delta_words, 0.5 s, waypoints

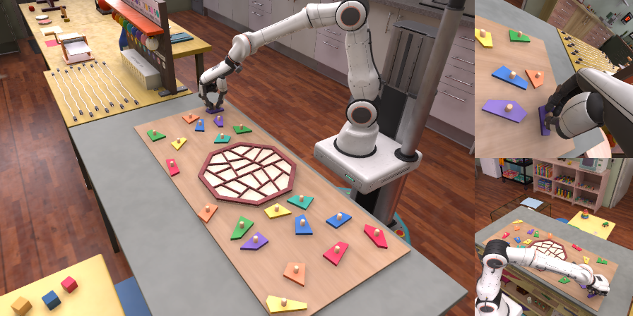R -111 755 1389, 0 100 0, -100 0 9, 9, tips 21 50 177, 34 81 179, 9 81 178, -14 57 94, -30 56 84. Base. Camera 797, -1 60 80, 100 1 0

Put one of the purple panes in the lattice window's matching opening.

R down 2 away 1 tipaway 0 close 9t501506498i500495499m500495499r500501497l501500497 B500500500
